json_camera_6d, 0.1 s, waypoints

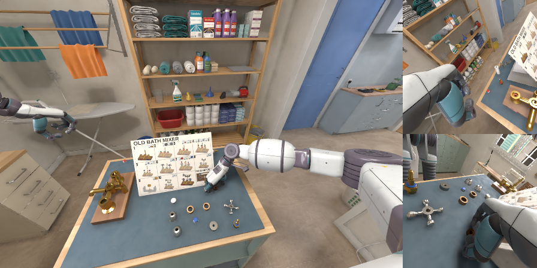R 75 308 755, 0 81 59, -88 28 -38, 14, tips 24 34 133, 26 82 134, 9 55 92. L -619 6 609, 0 81 58, -38 54 -75, 3, tips 25 -41 133, 27 -75 136, 9 -54 93. Base. Camera 705, 0 -81 -59
{"right": {"position": [0.075, 0.308, 0.755], "rotation": [0.467, 0.517, -0.717, -0.884, 0.276, -0.377], "gripper": 0.014, "thumb": [0.024, 0.034, 0.133], "index": [0.026, 0.082, 0.134], "middle": [0.009, 0.055, 0.092]}, "left": {"position": [-0.619, 0.006, 0.609], "rotation": [0.926, 0.219, -0.307, -0.377, 0.540, -0.752], "gripper": 0.003, "thumb": [0.025, -0.041, 0.133], "index": [0.027, -0.075, 0.136], "middle": [0.009, -0.054, 0.093]}, "base": [0.000, 0.000, 0.000]}

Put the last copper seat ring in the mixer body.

{"right": {"position": [0.074, 0.307, 0.755], "rotation": [0.457, 0.522, -0.720, -0.890, 0.274, -0.366], "gripper": 0.007, "thumb": [0.024, 0.039, 0.132], "index": [0.026, 0.078, 0.133], "middle": [0.009, 0.055, 0.088]}, "left": {"position": [-0.619, 0.006, 0.608], "rotation": [0.932, 0.210, -0.294, -0.362, 0.548, -0.755], "gripper": 0.004, "thumb": [0.025, -0.041, 0.133], "index": [0.028, -0.075, 0.135], "middle": [0.009, -0.055, 0.092]}, "base": [-0.001, 0.000, 0.000]}
